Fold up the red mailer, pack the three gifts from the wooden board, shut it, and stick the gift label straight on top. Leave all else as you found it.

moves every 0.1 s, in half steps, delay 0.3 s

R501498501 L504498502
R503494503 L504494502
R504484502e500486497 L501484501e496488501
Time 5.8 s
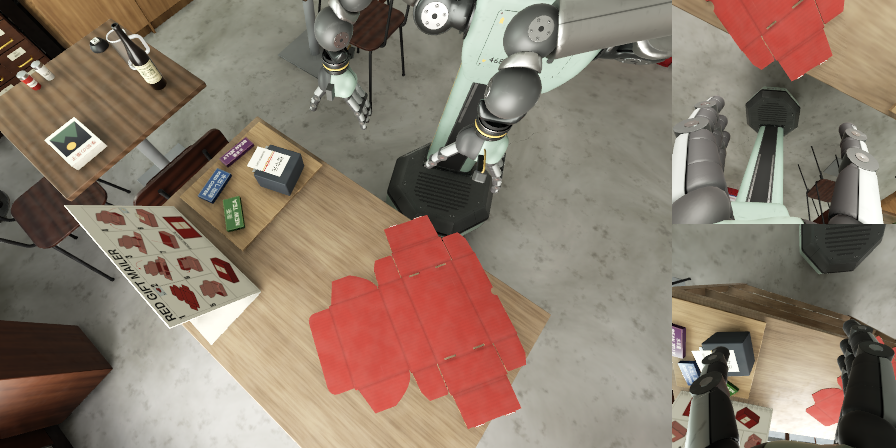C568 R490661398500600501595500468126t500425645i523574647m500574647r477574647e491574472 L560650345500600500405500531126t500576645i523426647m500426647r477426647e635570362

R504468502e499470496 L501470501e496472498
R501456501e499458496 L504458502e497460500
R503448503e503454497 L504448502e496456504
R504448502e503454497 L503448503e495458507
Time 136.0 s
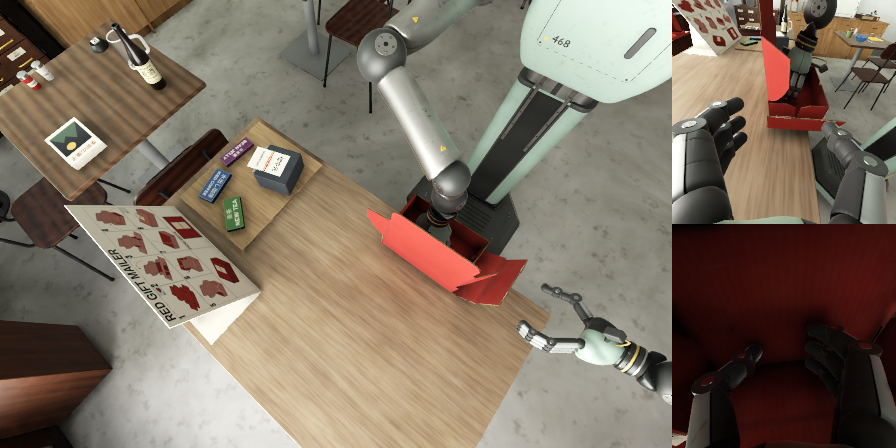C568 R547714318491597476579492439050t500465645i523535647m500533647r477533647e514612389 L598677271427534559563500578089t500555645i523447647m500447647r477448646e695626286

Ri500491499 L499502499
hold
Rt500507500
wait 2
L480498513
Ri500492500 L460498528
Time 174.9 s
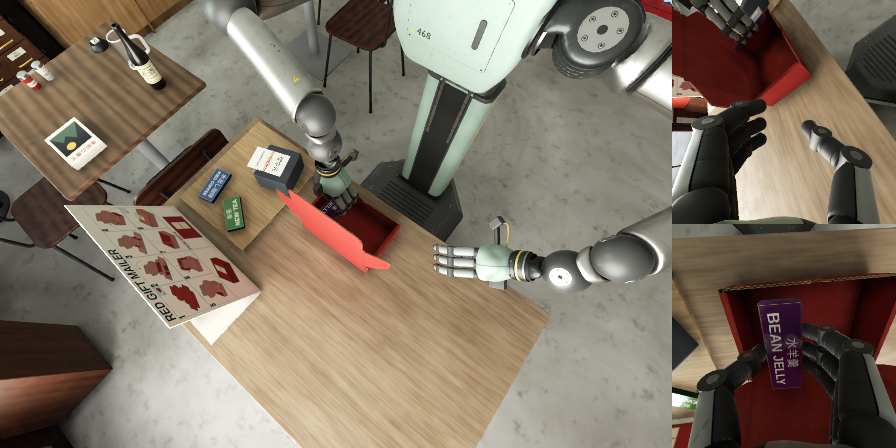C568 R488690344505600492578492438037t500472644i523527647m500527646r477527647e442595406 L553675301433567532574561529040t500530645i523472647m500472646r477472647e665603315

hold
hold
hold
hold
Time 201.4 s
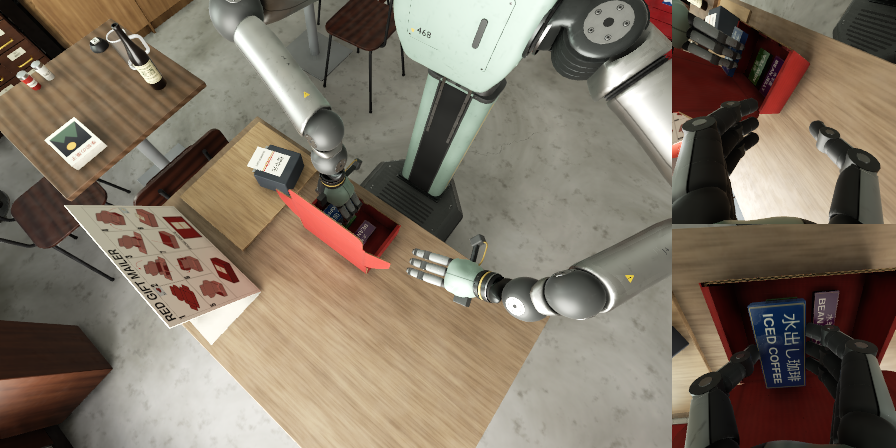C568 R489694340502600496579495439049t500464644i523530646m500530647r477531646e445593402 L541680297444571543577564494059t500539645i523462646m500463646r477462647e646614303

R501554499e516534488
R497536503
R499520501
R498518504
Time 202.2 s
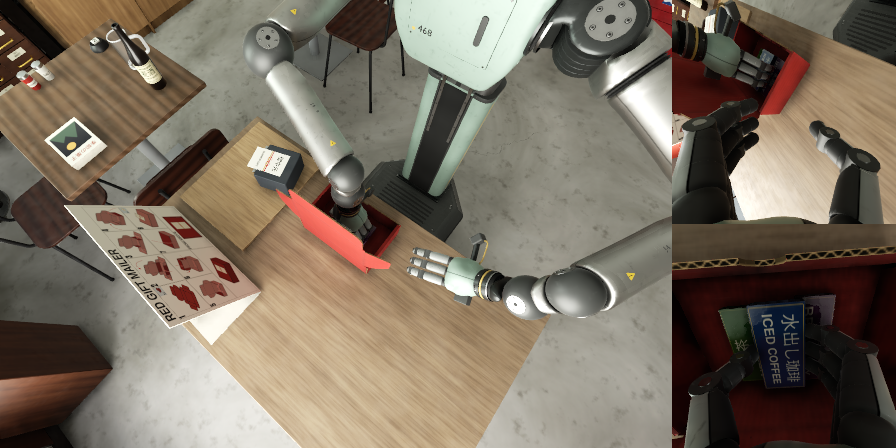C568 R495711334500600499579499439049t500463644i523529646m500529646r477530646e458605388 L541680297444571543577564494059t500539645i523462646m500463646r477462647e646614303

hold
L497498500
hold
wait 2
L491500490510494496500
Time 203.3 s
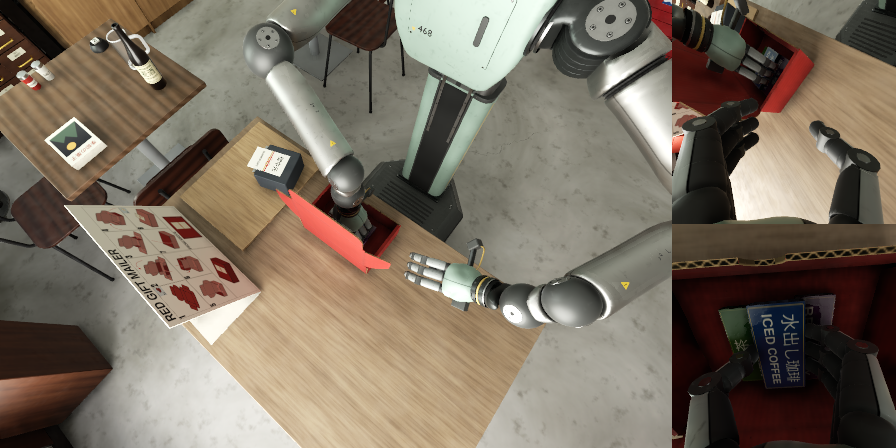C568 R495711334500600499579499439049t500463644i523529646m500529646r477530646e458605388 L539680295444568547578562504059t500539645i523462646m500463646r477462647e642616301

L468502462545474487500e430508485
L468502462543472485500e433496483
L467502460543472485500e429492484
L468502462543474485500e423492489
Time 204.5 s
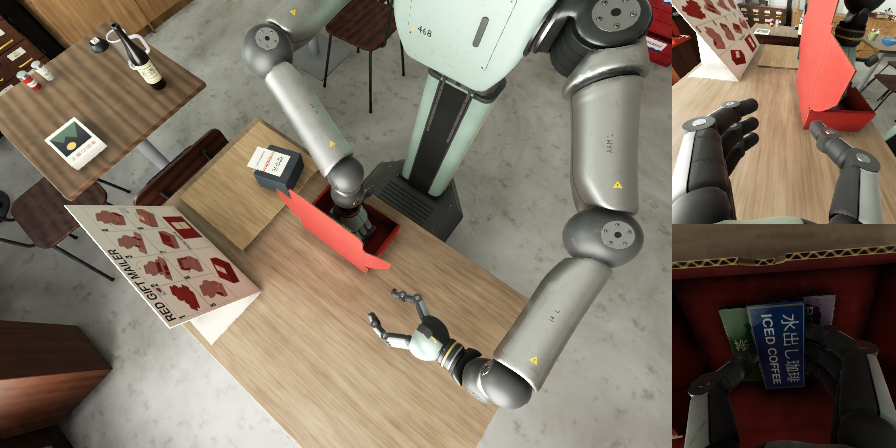C568 R495711334500600499579499439049t500463644i523529646m500529646r477530646e458605388 L514682273428534560564498577059t500539645i523462646m500463646r477462647e596620295

L518494562499498501500e593548519
L529494565
L525494569
L508492571
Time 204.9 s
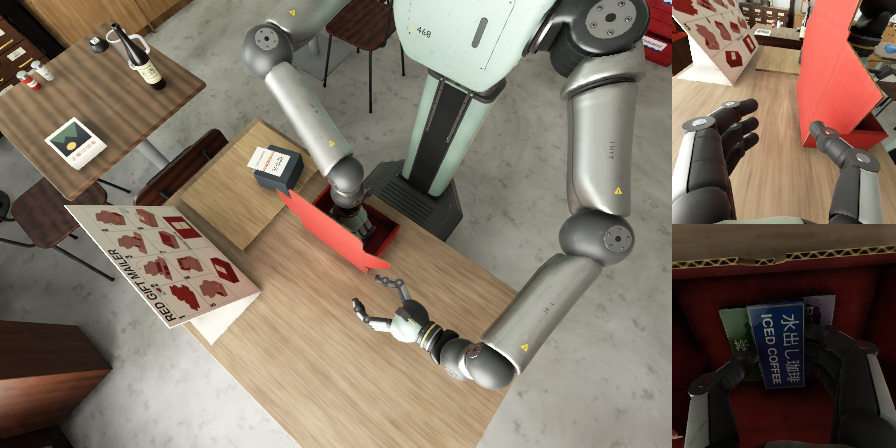C568 R495711334500600499579499439049t500463644i523529646m500529646r477530646e458605388 L507683283428534560563496578059t500539645i523462646m500463646r477462647e604629297

L484488563
L463486552
L446484536t500502500
L435484521
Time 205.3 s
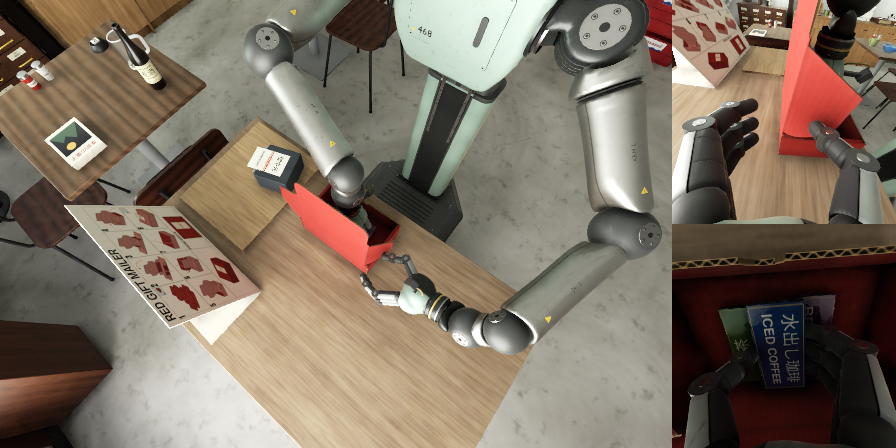C568 R495711334500600499579499439049t500463644i523529646m500529646r477530646e458605388 L512682297427535559562497578058t500538645i523462646m500463646r477462647e622637302

L437488505
L443490497t500501501
L455496489
L467498487
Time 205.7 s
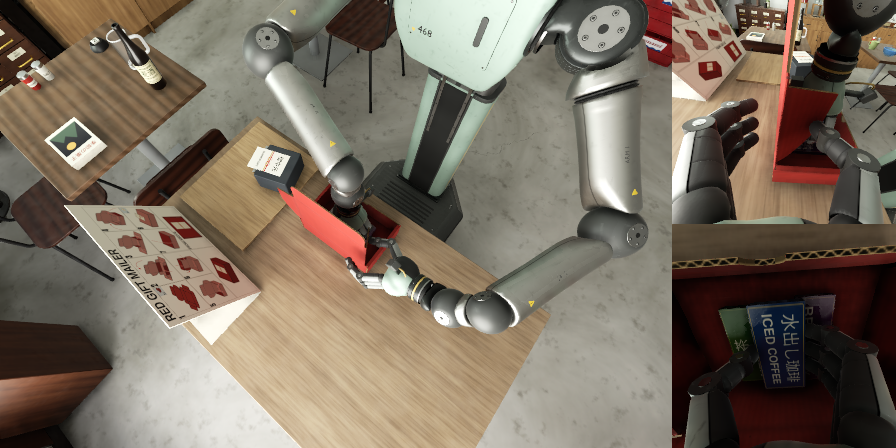C568 R495711334500600499579499439049t500463644i523529646m500529646r477530646e458605388 L502679305427535560562497578059t500540645i523462646m500463646r477462647e617640303

L477500486
L483500491t500498500
L490500495
Lt500497500
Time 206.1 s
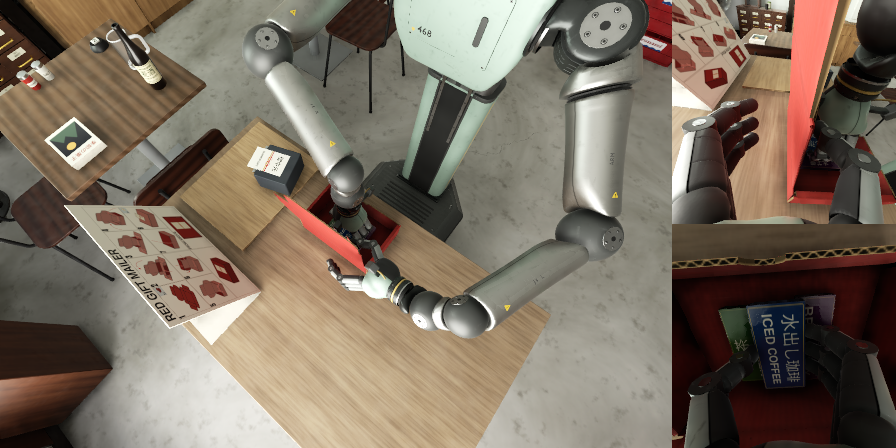C568 R495711334500600499579499439049t500463644i523529646m500529646r477530646e458605388 L492678303427534560563496578062t500542645i523462646m500463646r477462647e607639302

hold
Lt500496499
hold
L508498506t500496499
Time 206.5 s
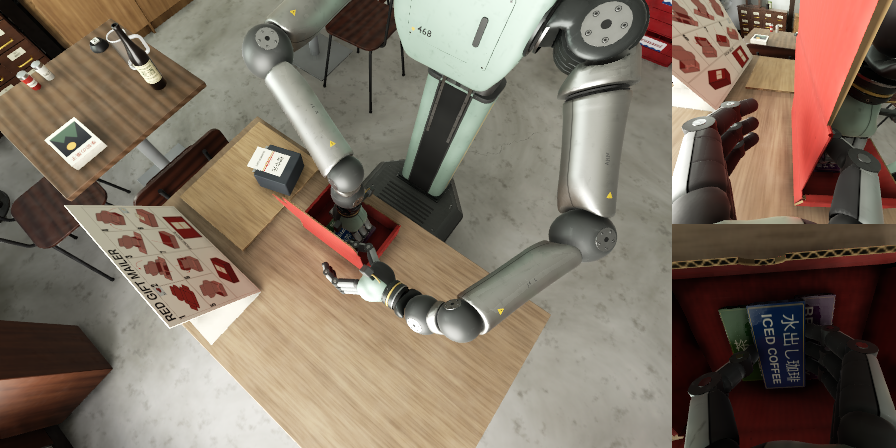C568 R495711334500600499579499439049t500463644i523529646m500529646r477530646e458605388 L490678302427534560562497578061t500542645i523462646m500463646r477462647e604639301

L518498511
L529498514
L536500516
L542498511t500498500
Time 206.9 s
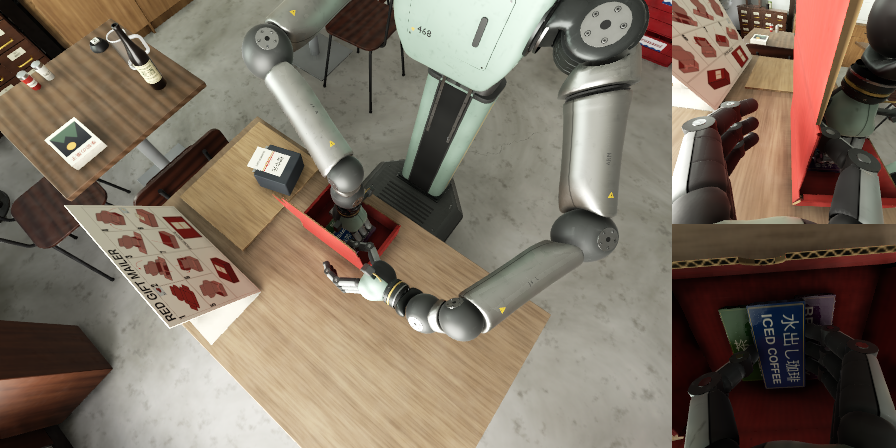C568 R495711334500600499579499439049t500463644i523529646m500529646r477530646e458605388 L491678303427534559562497578059t500540645i523462646m500463646r477462647e605639302

L544496504
L544494495
L546494488
L546490480t500501500
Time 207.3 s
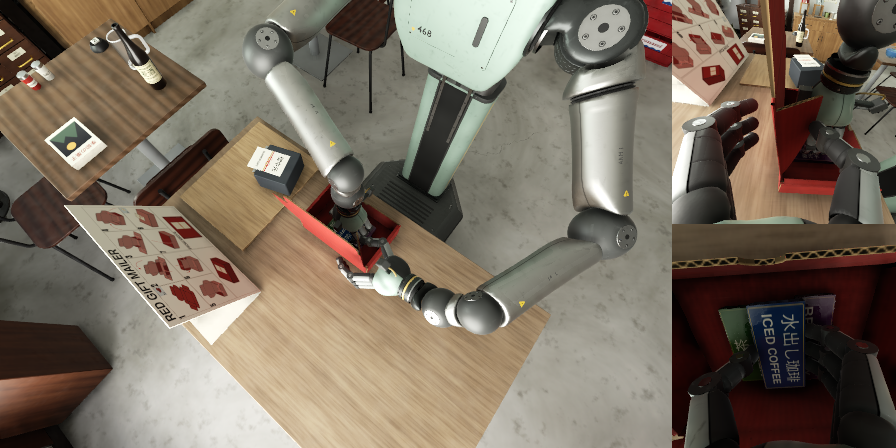C568 R495711334500600499579499439049t500463644i523529646m500529646r477530646e458605388 L498678305427535559562497578058t500539644i523462646m500463646r477462647e614640303

L545488475
L538488479t500502500
L529490482
L516494491
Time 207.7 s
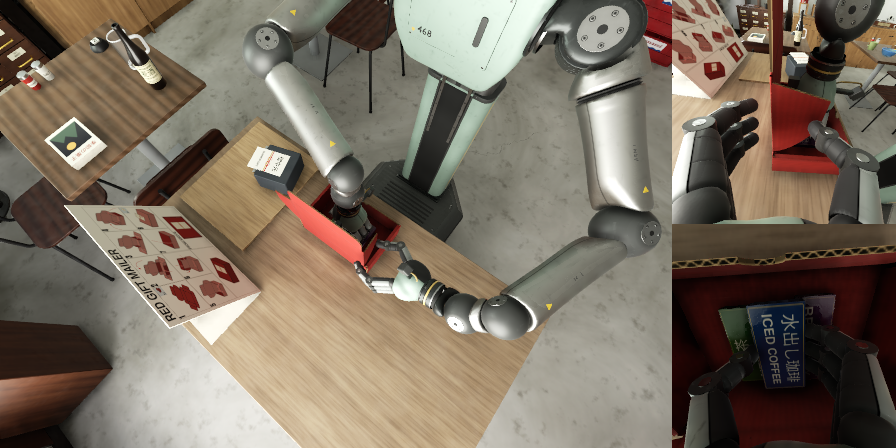C568 R495711334500600499579499439049t500463644i523529646m500529646r477530646e458605388 L510676301427535559562497578058t500538645i523462646m500463646r477462647e623638303

hold
hold
hold
hold
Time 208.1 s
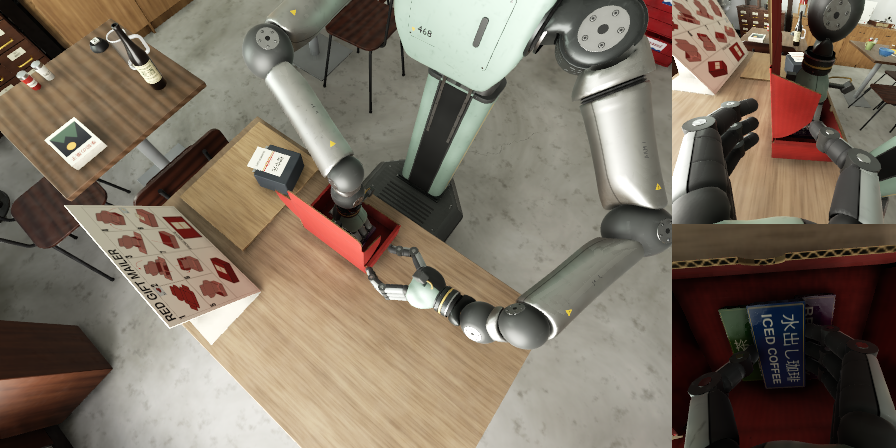C568 R495711334500600499579499439049t500463644i523529646m500529646r477530646e458605388 L516674297427534559562497578059t500539645i523462646m500463646r477462647e626635303

hold
R499500501500500500500
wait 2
R501500504
R500498503
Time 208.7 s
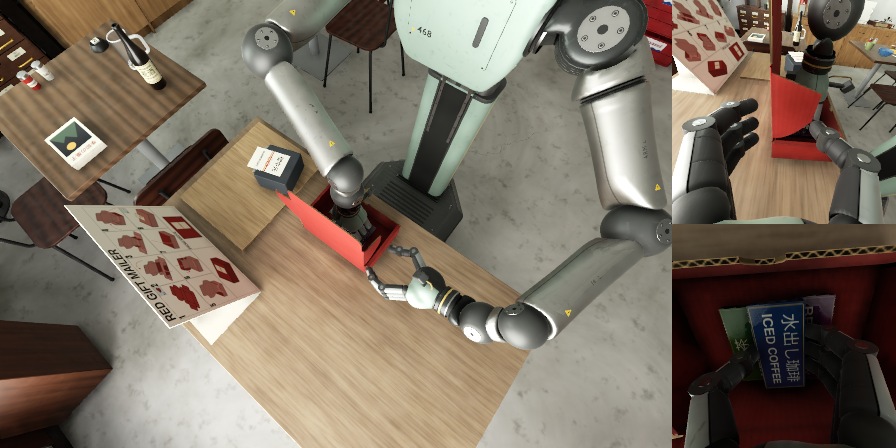C568 R495711333501600499579499439049t500463644i523529646m500530646r477530646e458605388 L515675297427534559562497578059t500539645i523462646m500463646r477462647e626635303

R500498503
hold
hold
hold
Rt500517496i500491498m500491498r500491498 L511496509487506504500t500497500i500503500m500503500r500504500
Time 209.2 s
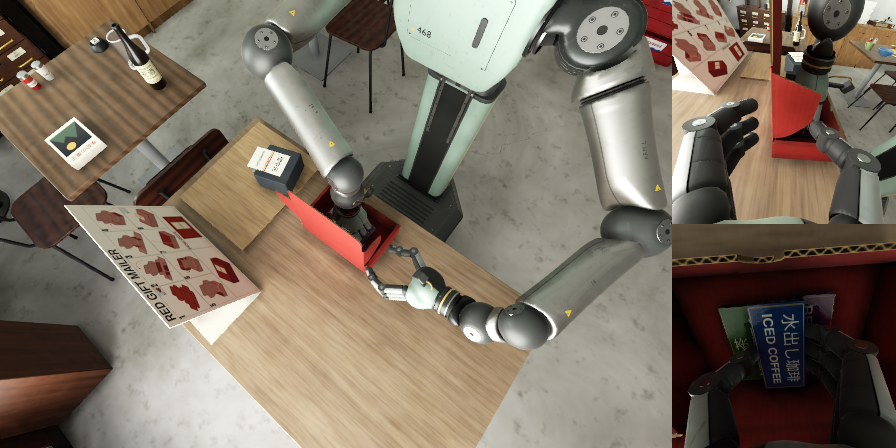C568 R495711333500600499579499439049t500463644i523529646m500530646r477530646e458605388 L515674297427534559562497578059t500539645i523462646m500463646r477462647e627635303

R500500503t500499500i500499500m500499500r500499500 L522492515474514507500t500495500i500505500m500505500r500505500
R500508506i500501500m500501500r500501500 L532486520463520509500r500505500
R498514507501500501500 L540484523453526510500t500495500i500505500m500505500r500505500
R497500508t500501500i500501500m500501500r500501500 L544486525448528512500t500495500i500505500m500505500r500505500
R498482507t500501500i500502500m500502500r500501500 L543486526447528513500i500505500r500505500
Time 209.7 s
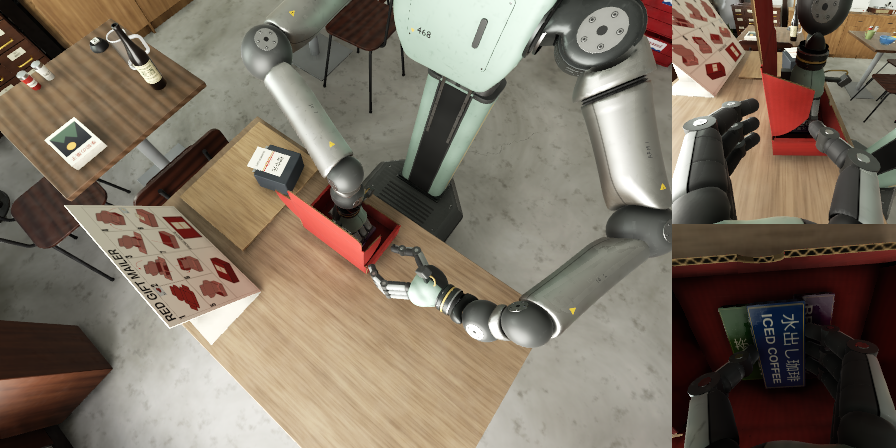C568 R495711333500600499579499439051t500462644i523530646m500530646r477530646e458605388 L518674298429538559566506575055t500538645i523464647m500464646r477465647e629633302

R500456506t500497500i500505500m500505500r500505500 L541484528450528513500t500499500i500501500m500500501r500501500
R497432508497500500500t500492500i500513500m500513500r500513500 L537484529450530513500t500493499i500503499m500503500r500504499
R488430522494500497500t500490500m500511500 L527488530451534512500t500499500i500501500m500501500r500501500
R474440540490500492500t500495500i500508500r500508500 L511494530454536509500t500498500r500502500
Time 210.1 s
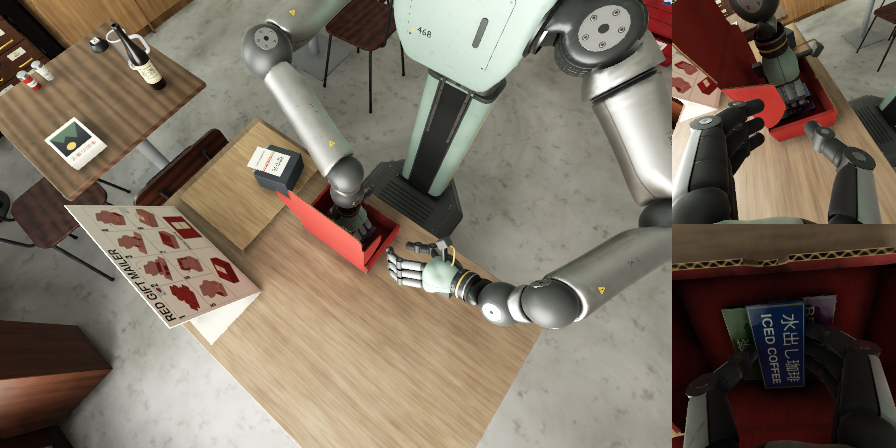C568 R495710334500600500579500439054t500460644i523532646m500532646r477532646e458604388 L527671303436554555577538552045t500533645i523470647m500470646r477470647e638625303

R456454556484500488500t500499500r500502500e420476594 L497498530456540508500t500493498i500505499m500505499r500504499
R443464571480500483500t500502501i500500501e410488627 L490502531457544506500t500500501i500501500m500501500r500499500
R438470580477500480500e415498653 L486502532459544505500r500499500
R439472582477500478500 L489502532457542506500t500503501e464486481
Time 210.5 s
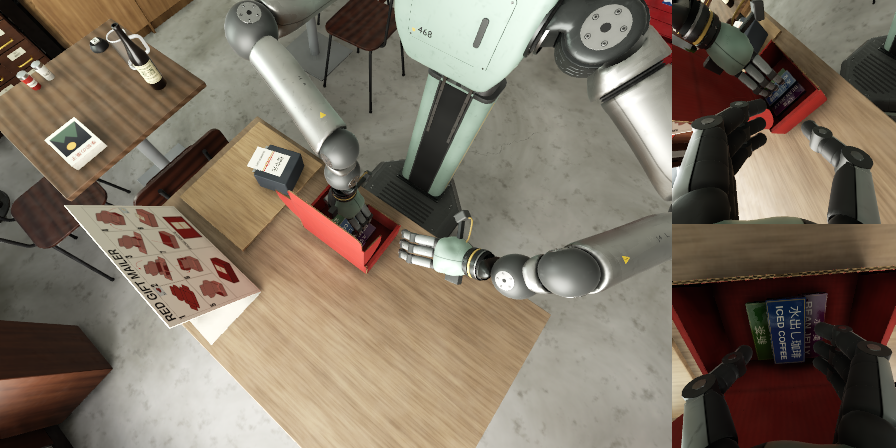C568 R492696338502600496579495439073t500453644i523543646m500543646r477543646e449597396 L533669308443568547581558514041t500530644i523471646m500471647r477472647e643620303

R438474575481504474500t500501500 L491502532457542506500e470472482
R435478565486512470500m500500501 L491502529459542505500e463470480
R425482552491520463500 L486502529460542504500i500499500e450472478
R421486544494526454500 L480506532460544501500e440468476
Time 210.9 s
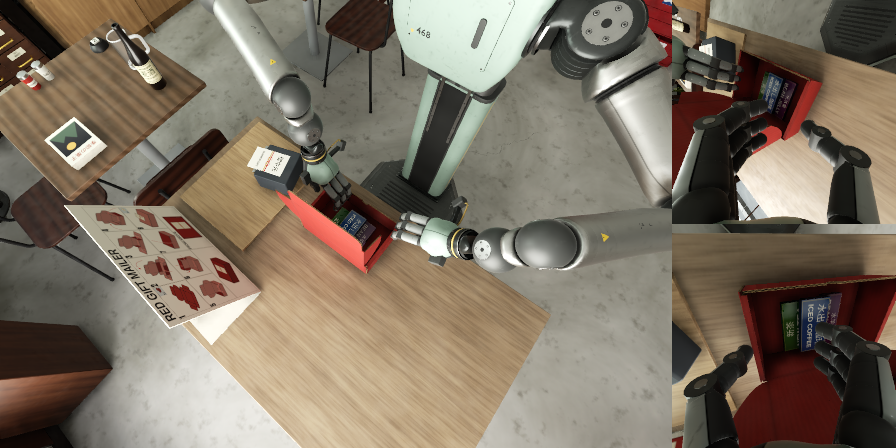C568 R481690352514597481577477441072t500454645i523544647m500544646r477544646e431595429 L531670314453578541576559473038t500529645i523473646m500473646r477473646e637618300

R422488539495530453500 L470510533461544495500e416458473
R423488537498530453500 L463512534461546490500e389444473
R436490531499524460500 L459514535462546485500e369434481
R452494525499518469500 L457514536462546485500
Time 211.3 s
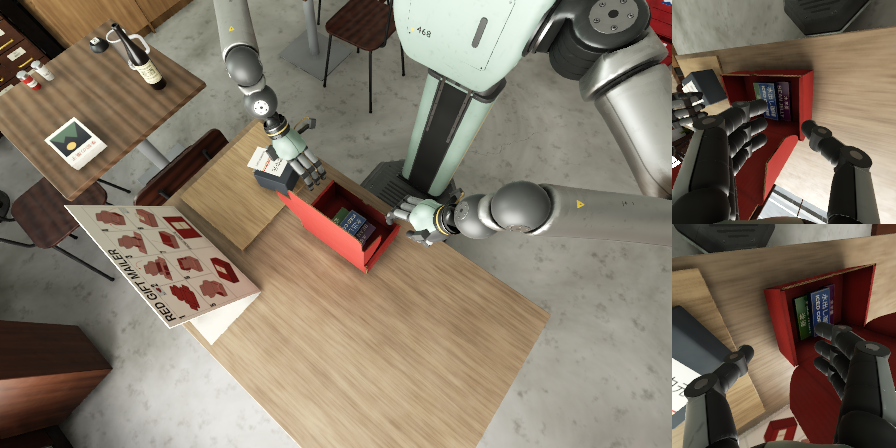C568 R466685365534588468561453436072t500455645i523543647m500544647r477544646e428599461 L528671320462588528559547434039t500530645i523473646m500472646r477472646e627611295

R475496514499510484500 L456514535462544485500e352416513
L459516535464544484500e351396530
L459514535468548486500e359408547
R504500502500500500500 L457514536477550486500e378438553
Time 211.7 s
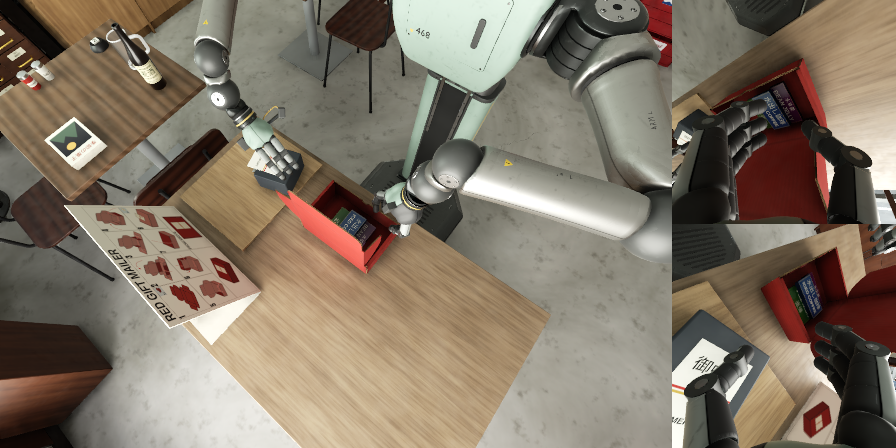C568 R450683373554572457526436427071t500455645i523543647m500544647r477544646e430602474 L519675328478597509528515405039t500530645i523472646m500472646r477472646e600599291

L452510536488552489500e407464549
L449508539499554490500e429492540
L449508539505556487500
L449506539509556486500
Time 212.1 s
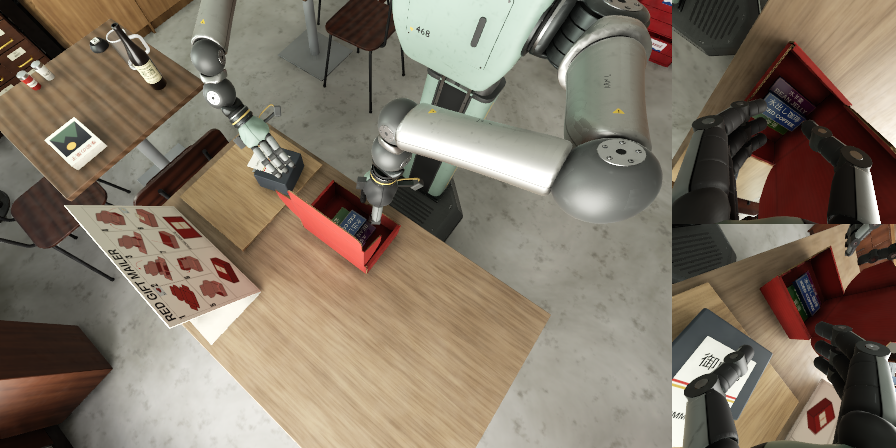C568 R449682373555571456524436427071t500455645i523543647m500544647r477544646e430602474 L508679335490599491492491401039t500530645i523472646m500472646r477472646e570580301

L457506533509546489500
L468504527507536493500
L484500515503518497500
hold
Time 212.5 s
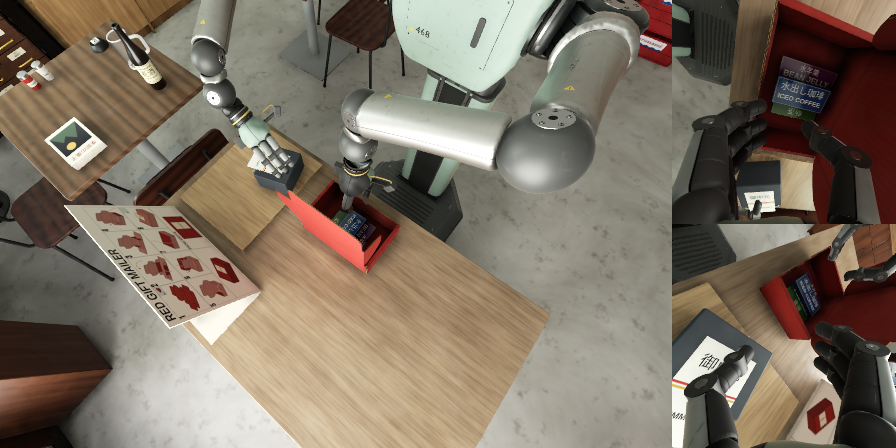C568 R449682373555571456524436427071t500455645i523543647m500544647r477544646e430602475 L497681344497600496452495413039t500530645i523472646m500472646r477472646e555579309

hold
hold
hold
hold
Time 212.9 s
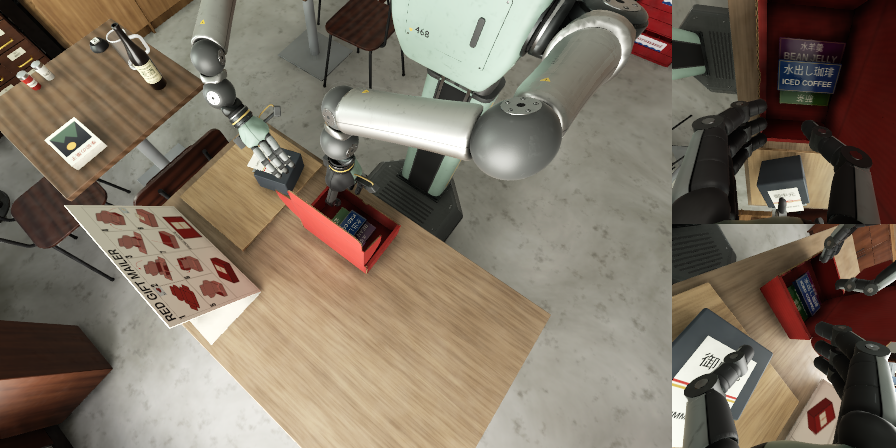C568 R449683373555571456524436427071t500455645i523543647m500544647r477544646e430602475 L492681348500600500438500422039t500530645i523472646m500472646r477472646e550579313

R504498499 L504500502
L506500500
R504498499
L504498499500502500500
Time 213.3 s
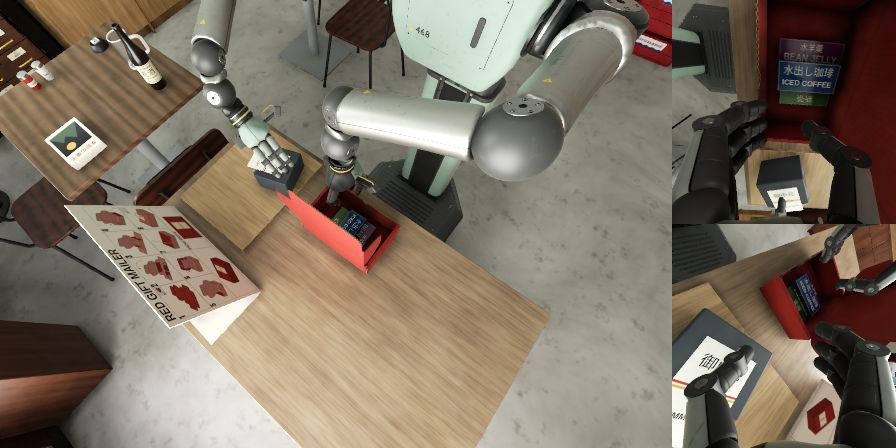C568 R449683373555571456524436427071t500455645i523543647m500544647r477544646e430602475 L492681348500600500438500421039t500530645i523472646m500472646r477472646e550579313

hold
hold
L503512519496500504500
L504526537491500508500
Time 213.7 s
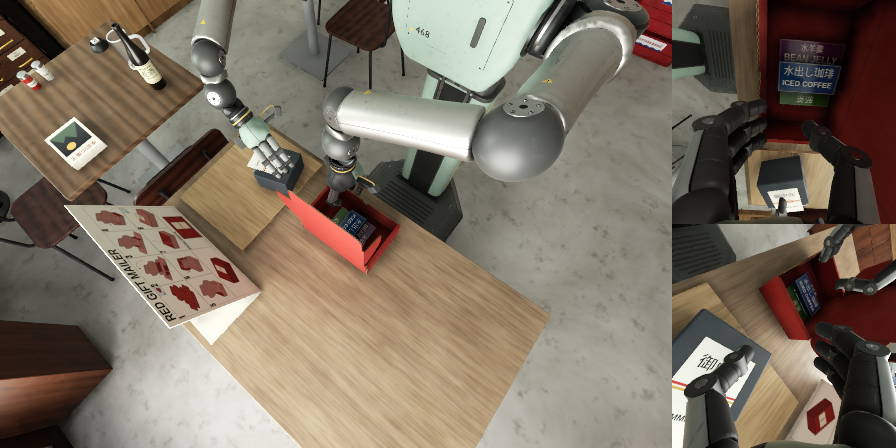C568 R449683373555571456524436427071t500455645i523543647m500544647r477544646e430602474 L492681348500600500438500422039t500530645i523472646m500472646r477472646e550580313

L505538547490500509500
L503546548488500511500
L502550538491500508500
L504548526494500505500
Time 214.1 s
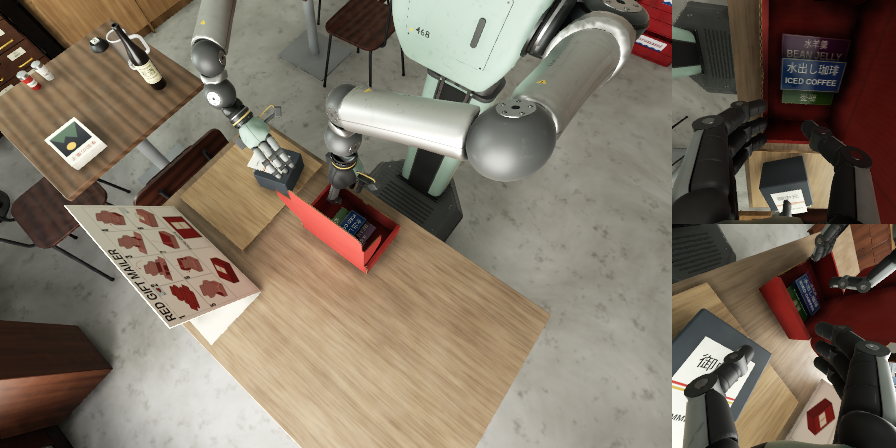C568 R449683373555571456524436427071t500455645i523543647m500544647r477544646e430602474 L492684351497600497438496422039t500530645i523472646m500472646r477472646e548581315

L504546510e482526513
L504544504499500501500
L503532500
L503522500
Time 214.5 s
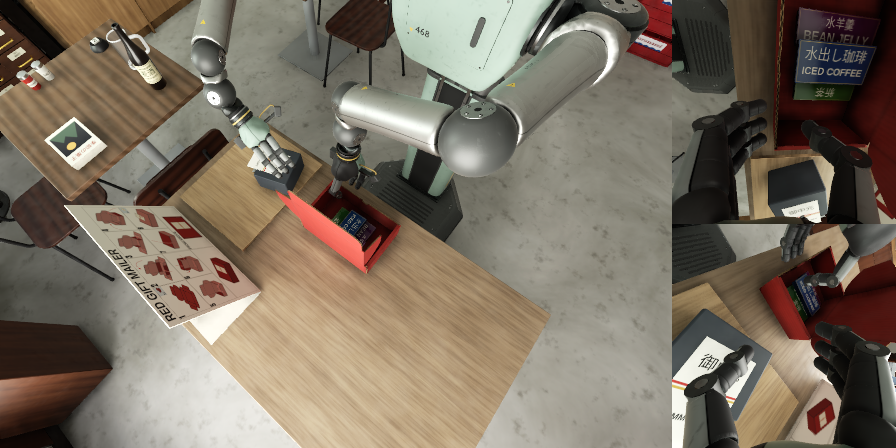C568 R449683373555571456524436427071t500455645i523543647m500544647r477544646e430602474 L492695360492599490438487423039t500530645i523472646m500472646r477472646e542588319

L503512500
hold
L503498500
hold
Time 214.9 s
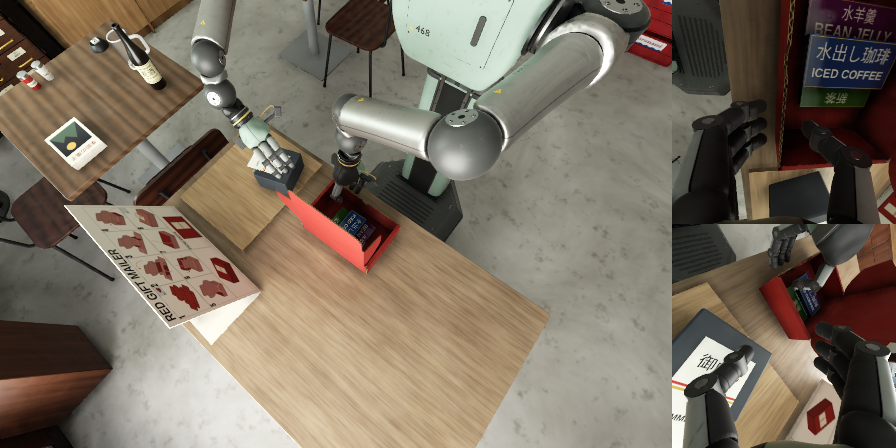C568 R449683373555571456524436427071t500455645i523543647m500544647r477544646e430602474 L492703360491599489438486423039t500530645i523472646m500472646r477472646e540593321

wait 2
Lt500497500i500503500m500503500r500503500
Lt500495500i500504500m500505500r500504500
Li500504500r500504500
Lt500495500i500504500m500505500r500504500
Lt500495500i500504500m500505500r500504500
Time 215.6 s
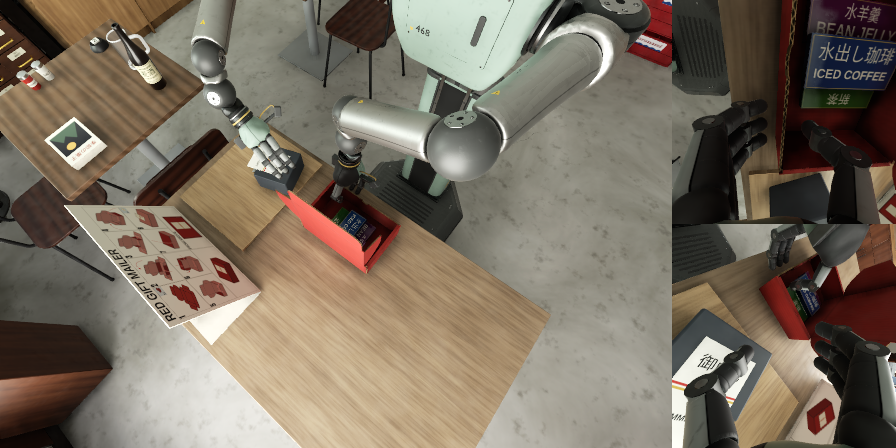C568 R449683373555571456524436427071t500455645i523543647m500544647r477544646e430602474 L492704360491599489438486423037t500529645i523473646m500474646r477474646e540593321

Lt500495500i500504500m500505500r500504500
Lt500495500i500504500m500505500r500504500
Lt500495500i500504500m500505500r500504500
Lt500495500i500504500m500505500r500504500
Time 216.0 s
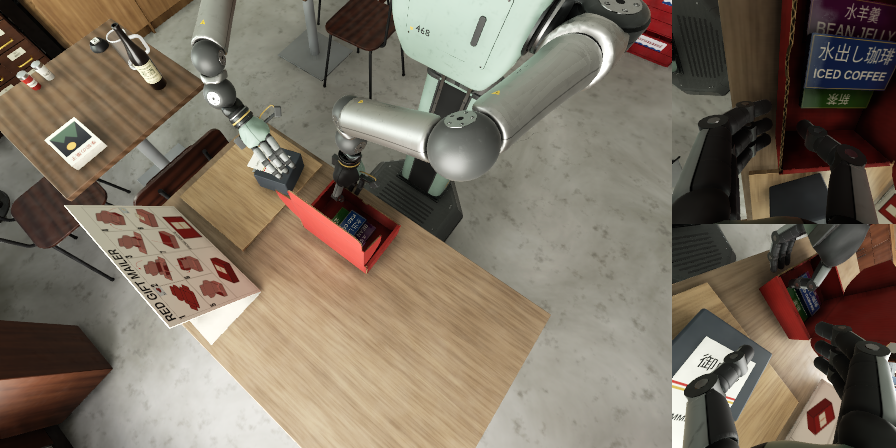C568 R449683373555571456524436427071t500455645i523543647m500544647r477544646e430602474 L492704360491599489438486423026t500523645i523478646m500480646r477478646e540593321

Lt500495500i500504500m500505500r500504500
Lt500495500i500504500m500505500r500504500
Lt500495500i500504500m500505500r500504500
Lt500495500i500504500m500501500r500504500
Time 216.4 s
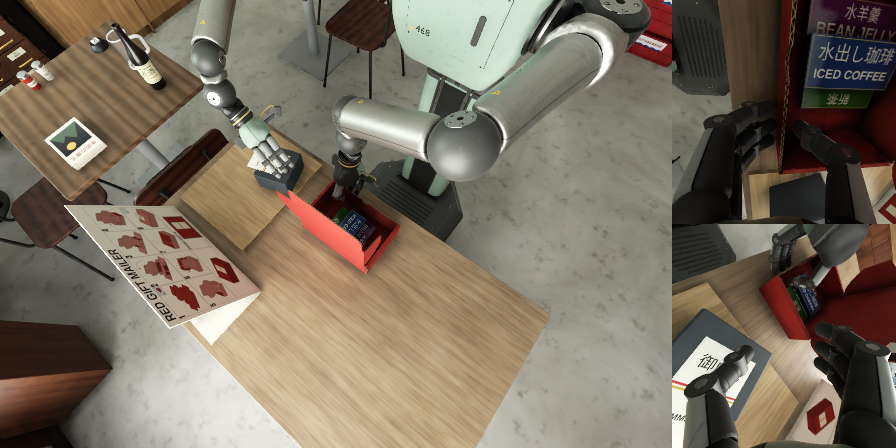C568 R449683373555571456524436427071t500455645i523543647m500544647r477544646e430602474 L492704360491599489438486423015t500518645i523482646m500485647r477483646e540593321

Lt500495500i500504500m500499499r500504500
Lt500495500i500504500r500504500
Lt500495500i500504500m500499500r500505500
Lt500495500i500499500r500499500
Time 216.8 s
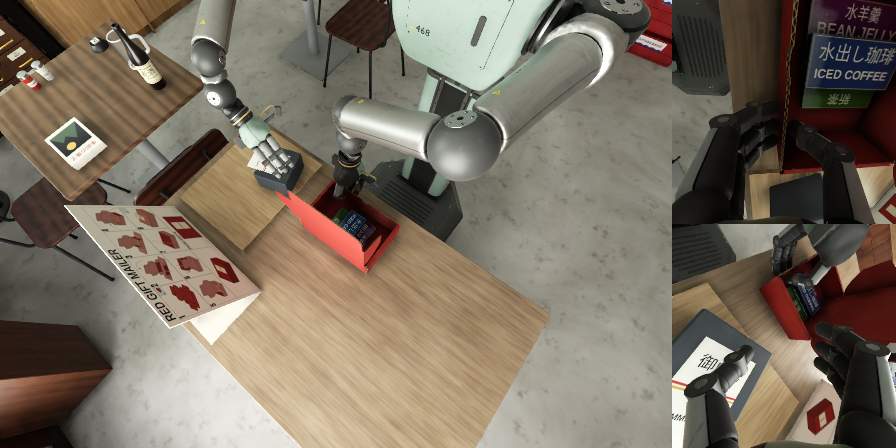C568 R449683373555571456524436427071t500455645i523543647m500544647r477544646e430602474 L492704360491599489438486423007t500512645i523487646m500488647r477487646e540593321

Lt500495497i500503499m500503499r500503499
Lt500485491i500509496m500509496r500509496
Lt500476484i500515493m500515494r500515493
Lt500475483i500516492m500513494r500516492
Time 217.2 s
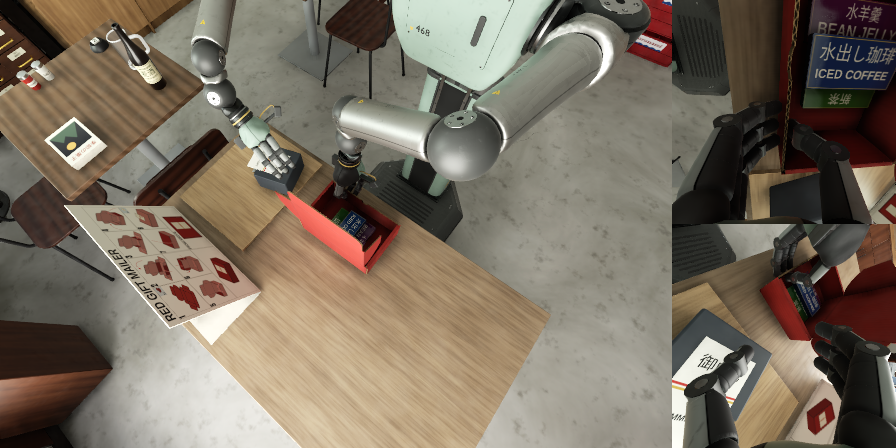C568 R449683373555571456524436427071t500455645i523543647m500544647r477544646e430602474 L492704360491599489438486423004t500508645i523489647m500486647r477489647e540593321

Li500516493m500513495r500516493
hold
Lt500476484
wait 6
L503496500
hold
hold
hold
R496498490506506492500t500503500i500497500m500497500r500496500
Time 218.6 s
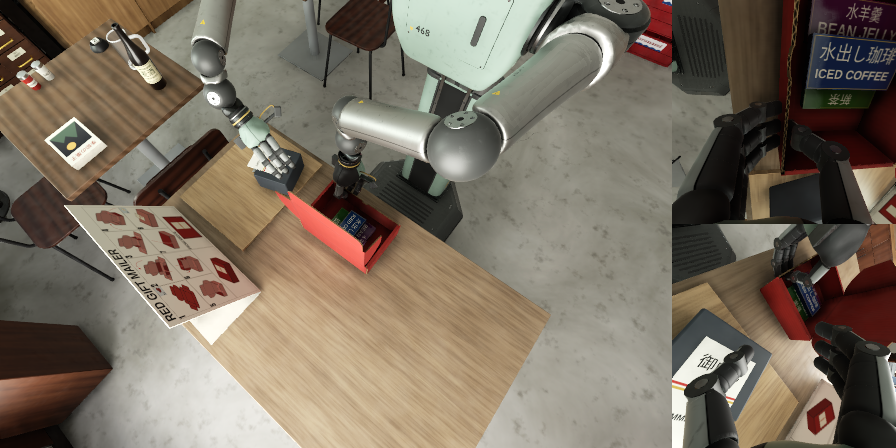C568 R449683373555571456524436427071t500455645i523543647m500544647r477544646e430602474 L492704360491599489438486423000t500506643i523491646m500491645r477491646e540593321

R488500481512514481500t500505500i500495500m500495500r500495500
R480500472517520471500r500495500
R475500466520524466500i500499500m500499500r500498500
R472500463522526461500t500511499i500495499m500495499r500494500
R472500463522526461500t500501500i500499500m500499500r500499500
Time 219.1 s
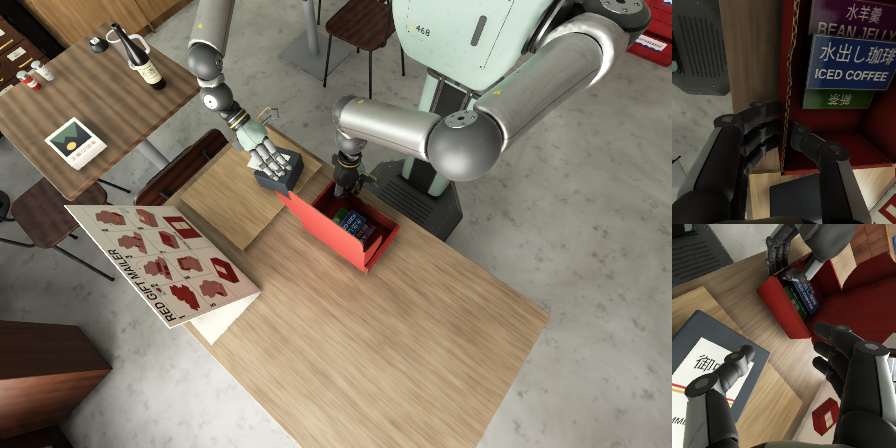C568 R447683371558569456515438423067t500457645i523541647m500542647r477541646e429603471 L492704360491599489438486423000t500506643i523491646m500491645r477491646e540593321

R473500465522528461500m500499500
R475500463522528461500t500497500
R475500463522526461500
R475500463523526463500
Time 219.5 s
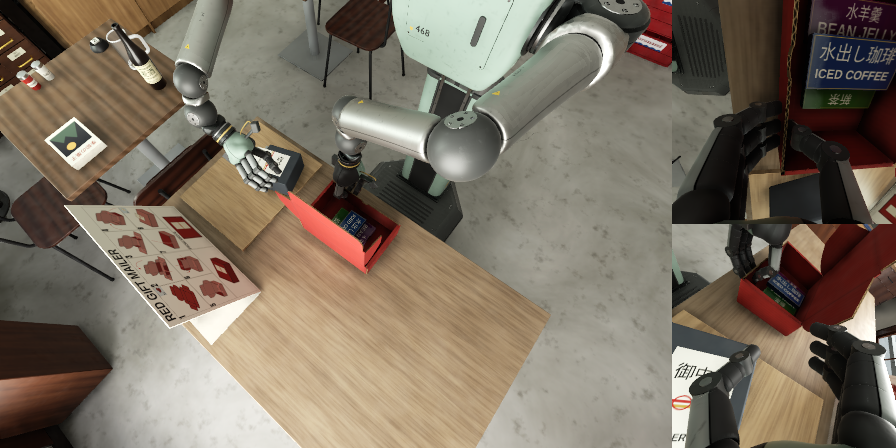C568 R441683363567558454483451414056t500463645i523537646m500538646r477536646e428607460 L492704360491599489438486423000t500506643i523491646m500491645r477491646e540593321

R475502463523528463500
R476502462520528463500
R487504453517522468500
R503506446512516478500
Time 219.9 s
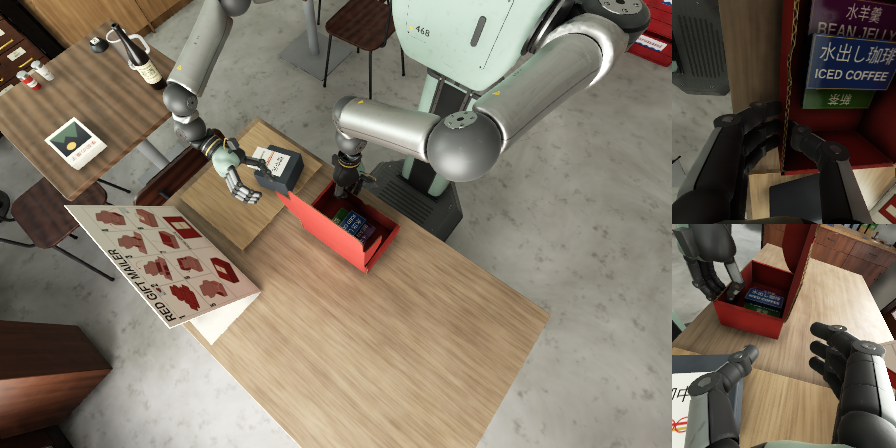C568 R435683355573545448454476414060t500461645i523538647m500538647r477538646e429613448 L492704360491599489438486423000t500506643i523491646m500491645r477491646e540593321

R526506442508510488500
R542506448e511524476 Lt500476485m500513494
R552502471500502500500e504524510
R559500500e499526541
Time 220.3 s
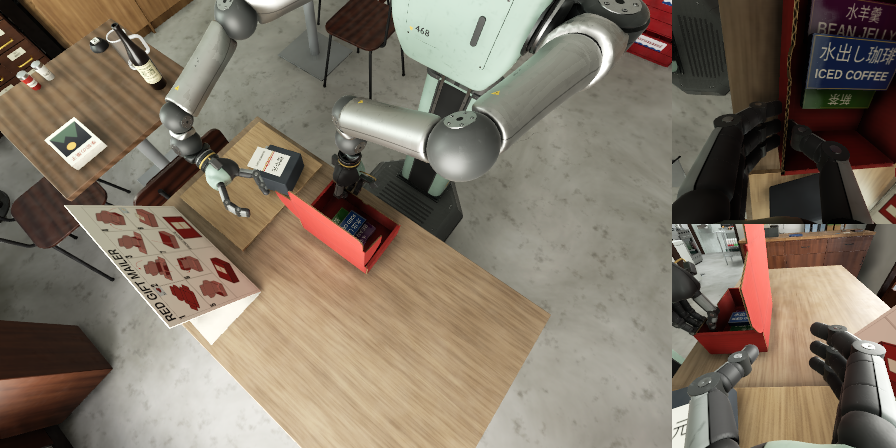C568 R431684344573535441437500422060t500461645i523538647m500538647r477538646e432620436 L492704360491599489438486423000t500506643i523491646m500491645r477491646e540593321

R558496526
R559494541
R563494540
R567494529
